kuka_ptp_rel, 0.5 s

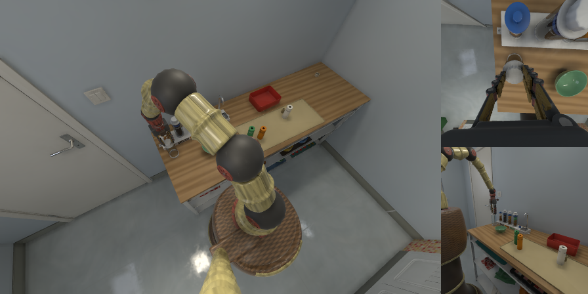R joints -19 34 29 79 0 38 -167, 637 204 185, 1 0 -100, 9 -100 0, 42. Torso joints 402. Base. Camera 37 163 1055, 41 -23 -88, -48 -88 0

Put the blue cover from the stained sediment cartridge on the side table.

PTP_REL {A1 0.01, A2 0.85, A3 -1.78, A4 1.25, A5 0.00, A6 -0.31, A7 -0.01}
GRIP(59.9)
